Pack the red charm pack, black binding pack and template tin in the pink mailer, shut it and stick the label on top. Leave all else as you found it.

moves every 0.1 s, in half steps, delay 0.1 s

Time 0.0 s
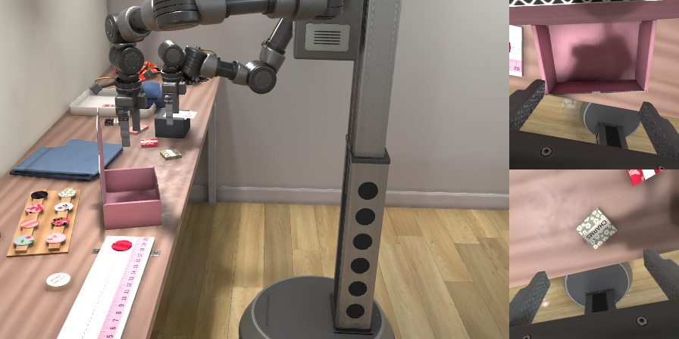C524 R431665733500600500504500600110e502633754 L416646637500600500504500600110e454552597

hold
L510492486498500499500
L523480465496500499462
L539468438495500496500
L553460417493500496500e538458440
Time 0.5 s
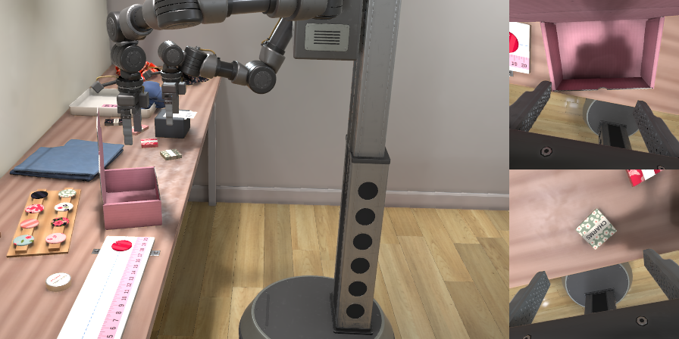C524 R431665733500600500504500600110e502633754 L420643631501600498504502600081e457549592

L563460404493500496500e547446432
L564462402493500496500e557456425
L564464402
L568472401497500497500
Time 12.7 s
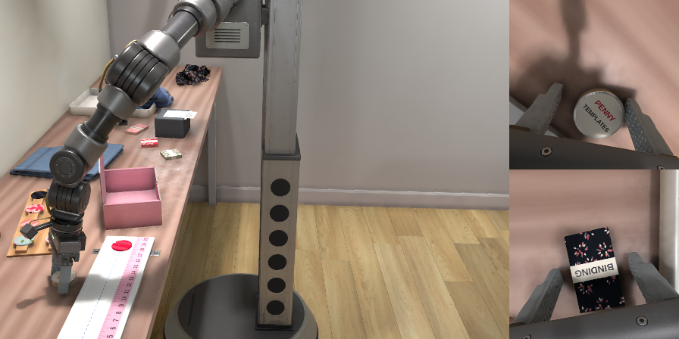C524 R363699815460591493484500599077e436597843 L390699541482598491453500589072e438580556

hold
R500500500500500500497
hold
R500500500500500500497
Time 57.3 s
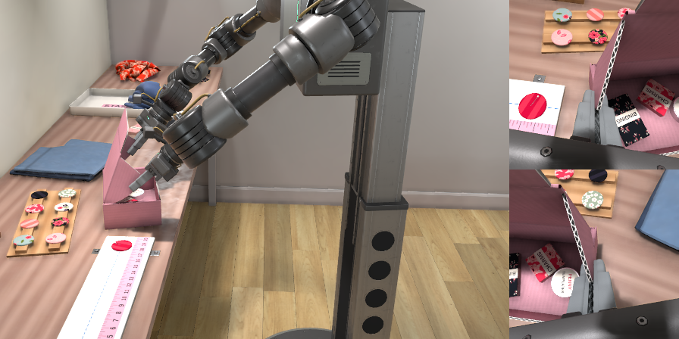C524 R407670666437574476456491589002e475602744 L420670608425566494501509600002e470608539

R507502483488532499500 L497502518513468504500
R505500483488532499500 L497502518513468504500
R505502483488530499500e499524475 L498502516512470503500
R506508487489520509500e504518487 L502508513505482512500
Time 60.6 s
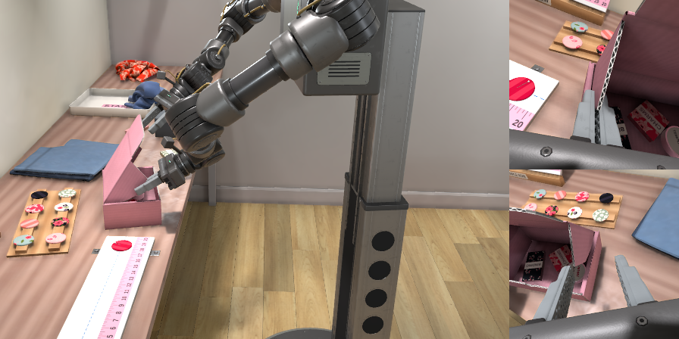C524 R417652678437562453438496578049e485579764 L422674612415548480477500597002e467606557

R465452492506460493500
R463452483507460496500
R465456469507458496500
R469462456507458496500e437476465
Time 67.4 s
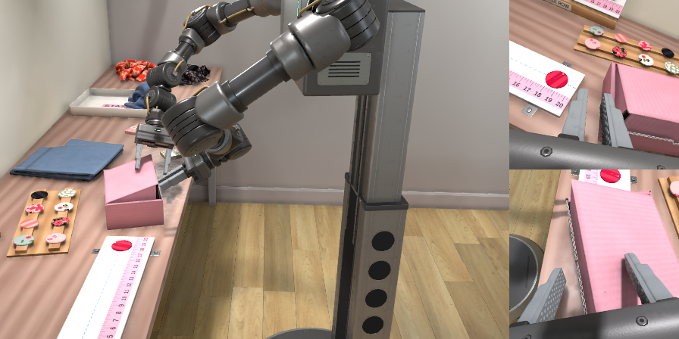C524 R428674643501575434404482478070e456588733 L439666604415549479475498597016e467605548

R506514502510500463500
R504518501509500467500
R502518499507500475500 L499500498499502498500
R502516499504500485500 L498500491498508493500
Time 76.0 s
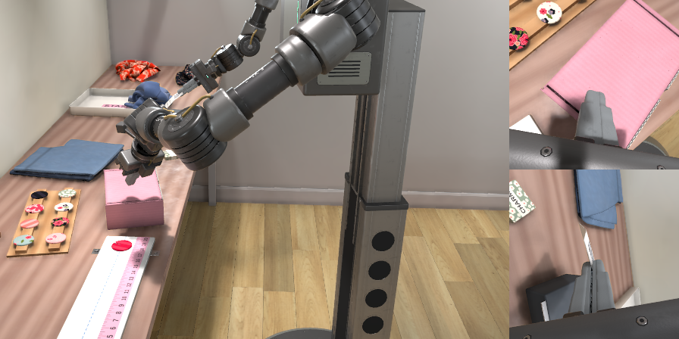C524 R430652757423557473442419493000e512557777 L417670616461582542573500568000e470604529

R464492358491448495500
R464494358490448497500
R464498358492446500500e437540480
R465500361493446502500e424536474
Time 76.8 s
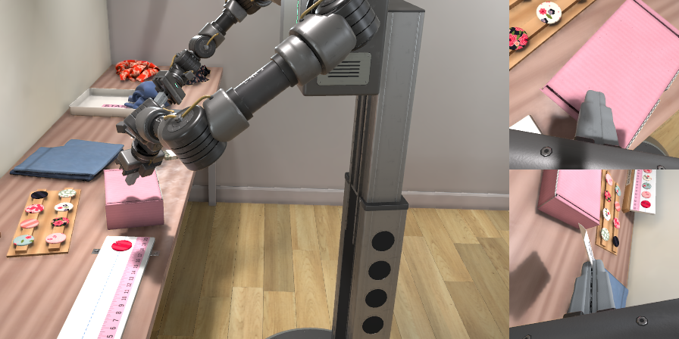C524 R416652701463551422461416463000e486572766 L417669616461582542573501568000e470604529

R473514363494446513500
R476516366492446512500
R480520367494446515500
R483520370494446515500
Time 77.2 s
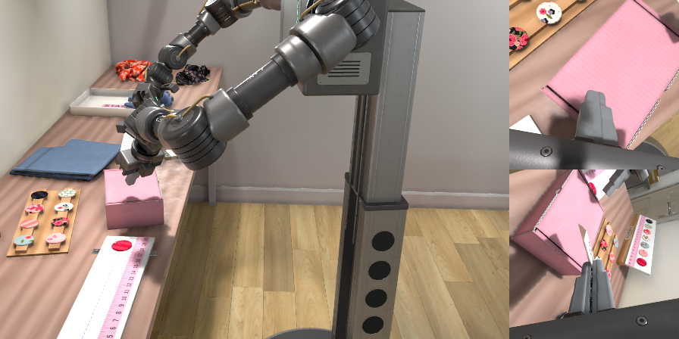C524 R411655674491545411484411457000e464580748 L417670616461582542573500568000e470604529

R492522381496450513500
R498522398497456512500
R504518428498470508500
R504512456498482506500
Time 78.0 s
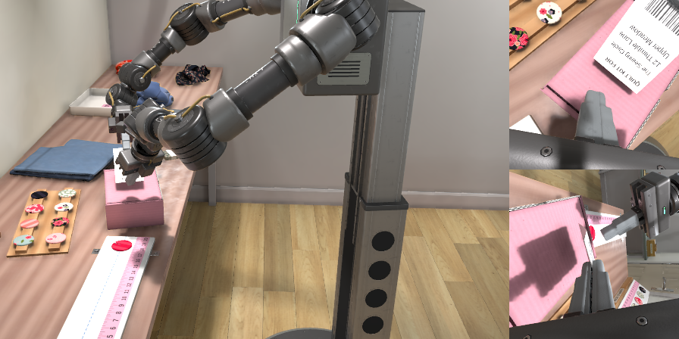C524 R410660647522543412510410459000e448585723 L417670616461582542573500568000e470604529

R500500500
R501512498
R506534495
R508550494
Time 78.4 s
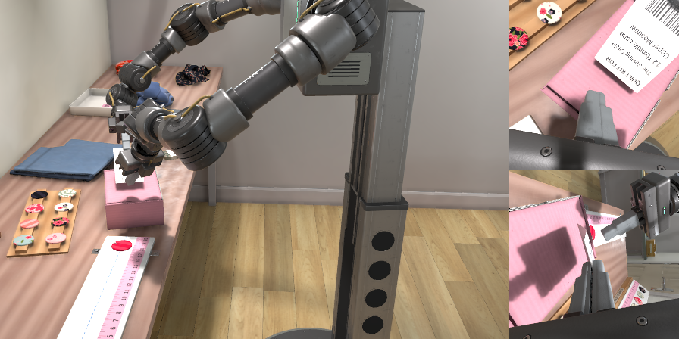C524 R410662647522542412510409459000e448587721 L417670616461582542573500568000e470604529

R505550497
R499544502 L497504510
R499536504 L496512528501498498500
R499532504 L493518546
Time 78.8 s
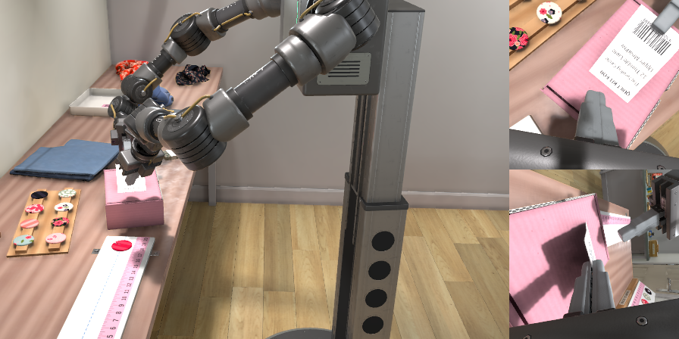C524 R411671647522542412510409459000e449594715 L416670617461582542573500568000e470605532

R501530504 L489520551500496500500
R499522502 L491522545
R499512502 L494526536500498500500
L496528522
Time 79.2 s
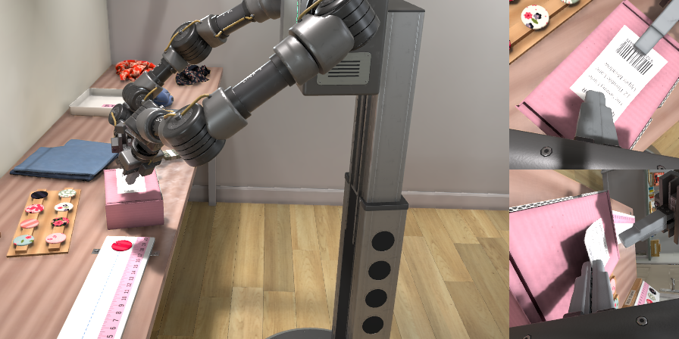C524 R411677647522542412510409459000e450598711 L415675627460582541572500569000e469607542

L499526512
L501524504
L501520502
L500514500e499500504
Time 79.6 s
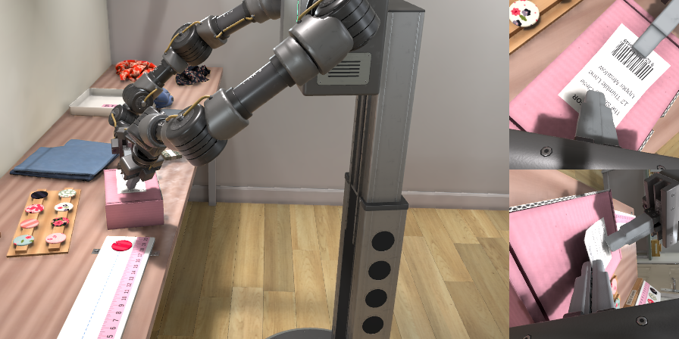C524 R411677647522542412511409459000e450598711 L414679629460582541572500570000e470609545

L500512500
hold
hold
R501502498501500498514
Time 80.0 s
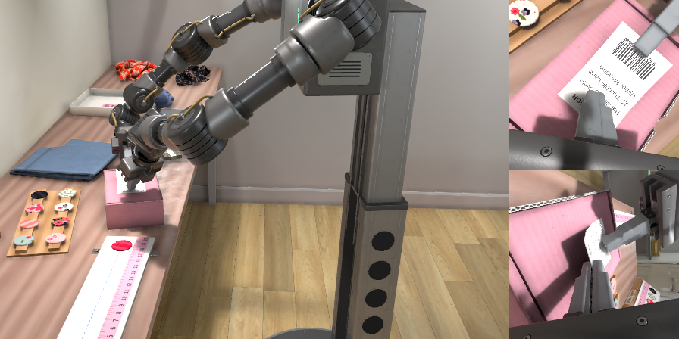C524 R411677647521542412511409459000e450598711 L414680629460582542572500570000e469608545

hold
R500500500
hold
R494500513
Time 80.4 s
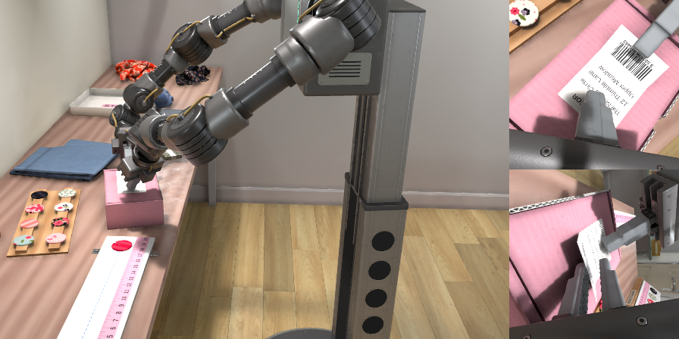C524 R411677647522543412510409459014e450598712 L414680629460582542572500570000e469608545

R492500529
R487496546
R483490558
R481482567 L499502504
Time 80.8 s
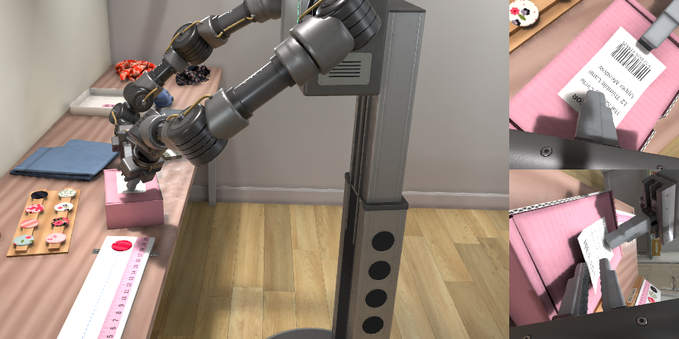C524 R409676653522543412510410459014e450597713 L414680629460582542572500570000e469608545

R481474574 L497486512
R485476560 L494478529
R493486533 L488486549
L490506549
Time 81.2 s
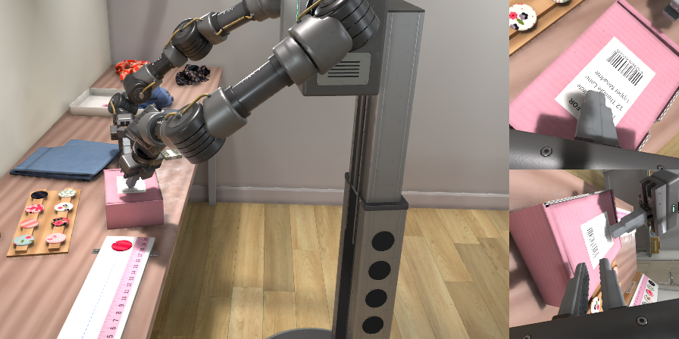C524 R406672665522543412510409459014e450595716 L413678632460582541572500569000e468608547

L494522529
L498526508
hold
hold
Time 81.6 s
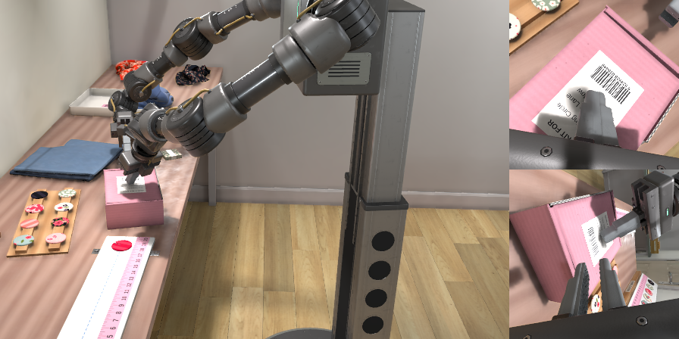C524 R406671667522542412510409459014e450595716 L412680639460582542572500570000e468608555

hold
L499502502
L498486508
L493478525
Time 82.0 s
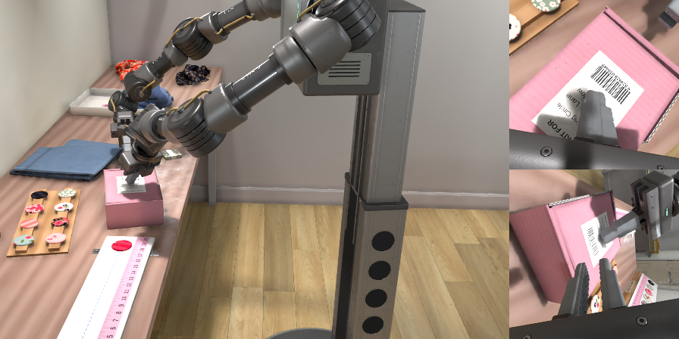C524 R406672666522542412510409459014e450595716 L412680639460582541572500570000e468608555

L487486546
L489506551
L494524534e501496546
L499526510
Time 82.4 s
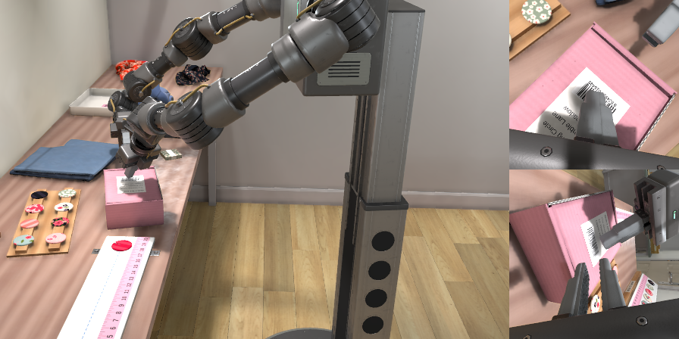C524 R406672666522542412510409459014e450595716 L410678647461582541572499569000e468606565

hold
hold
hold
hold
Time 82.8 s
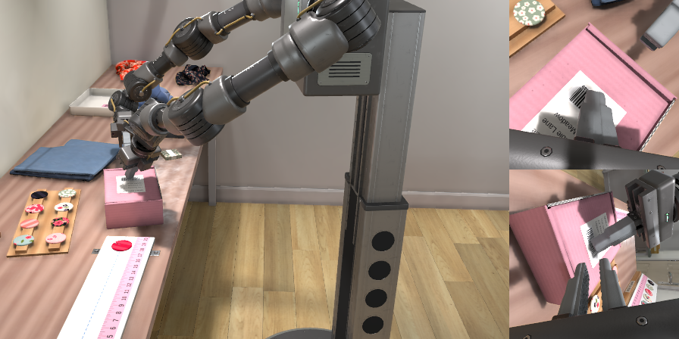C524 R406671666522543412510409459014e450595717 L409680648460581542572500569000e467606566

hold
hold
hold
hold
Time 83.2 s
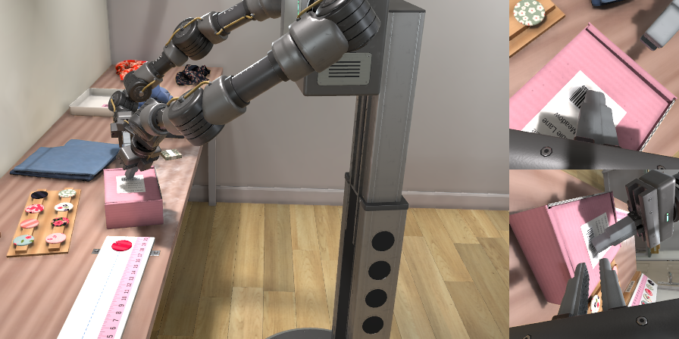C524 R406671666522542412510409459014e450595717 L409680648460581542572500569000e467606566

hold
R498502499
hold
hold
R498500499
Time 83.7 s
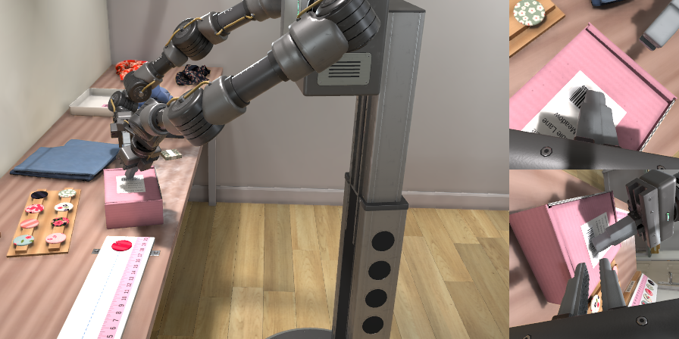C524 R406672666522542412510409459014e450595716 L409680648460581542572500569000e467606566

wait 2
R502478501 L505486491499500498540
R510456503500500500536 L509462482499500498540
R537446510 L517438463500500500540
R568450515 L532436440498500499540
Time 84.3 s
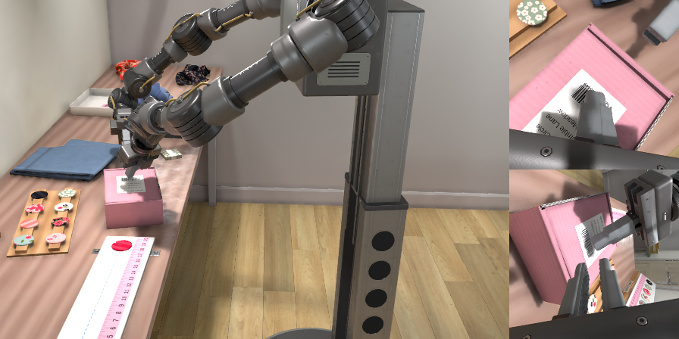C524 R407666667522542412510409459025e451587726 L410675646461582542572499570010e466605559

R586454520 L542434427500500500533e497490403
R588458521 L542438425500500500500
R580466519 L539446430
R568470515 L532454439
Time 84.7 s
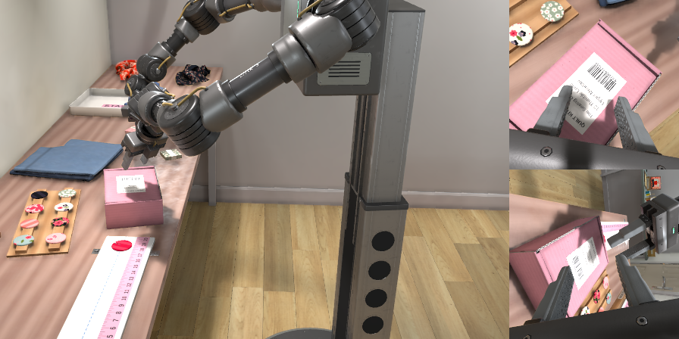C524 R423657670521543412510410459050e460576745 L418662632460582541572500570050e466603541

R549478512e526472539 L523468455
R531486509e513480520 L515480471
R513494504 L508490486
R504498501
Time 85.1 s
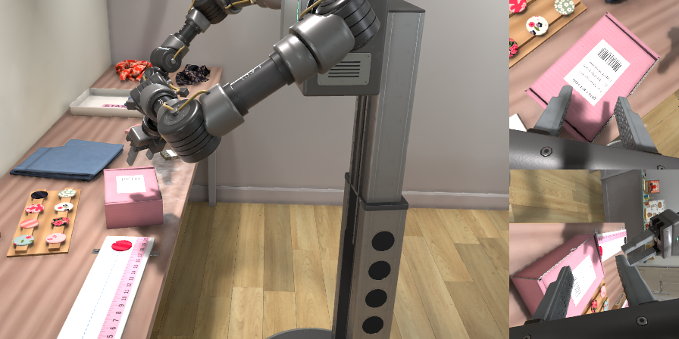C524 R432654672521543412510410459050e463573750 L423657624460582541572500570050e467603535

hold
hold
hold
L500500500
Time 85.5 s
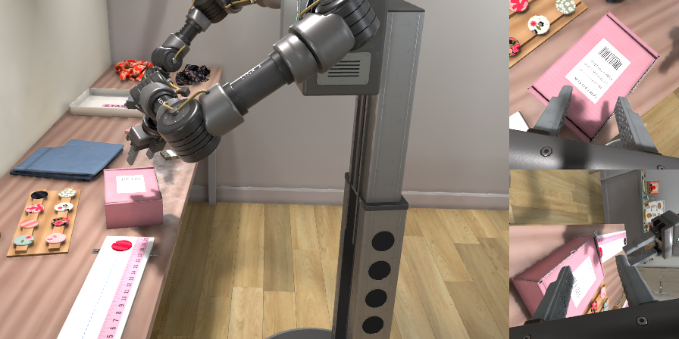C524 R432653673522542412510409459050e463572750 L423656624460582541572500570050e467602534

hold
R502500501
hold
R502500501
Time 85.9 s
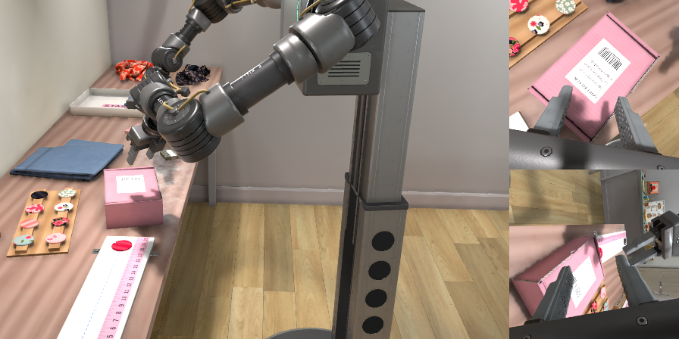C524 R433653673522542412510409459050e463572750 L423656624460582541572500570050e467602534

hold
hold
hold
hold
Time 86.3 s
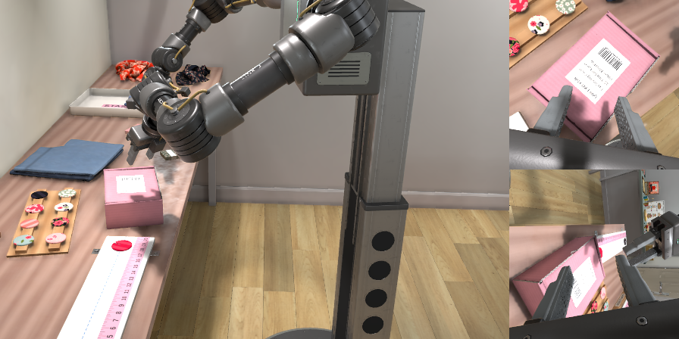C524 R433653673522542412510409459050e463572750 L423656624460582541572500570050e467602534

done
